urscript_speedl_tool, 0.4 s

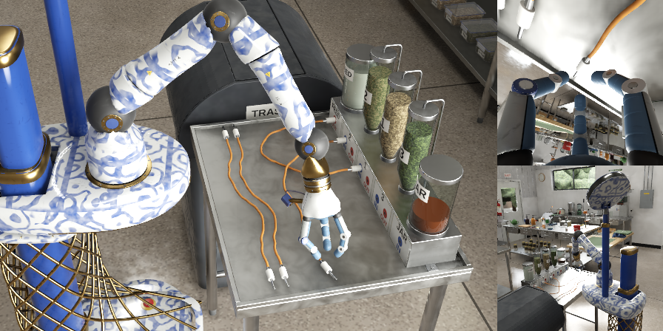R 196 1147 1098, 18 91 -38, 90 0 43, 36, tips 0 -26 147, 23 13 146, -22 13 147. Base. Camera 1205, 1 63 77, 100 -2 0

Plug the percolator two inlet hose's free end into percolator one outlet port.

speedl(in_tool([0.033, 0.000, 0.059, -0.03, -0.01, -0.03]), a=5)
rq_move(189)
set_thumb([0.000, 0.000, 0.000])
set_index([0.000, 0.000, 0.000])
set_middle([0.000, 0.000, 0.000])
set_base([0.000, 0.000, 0.000])
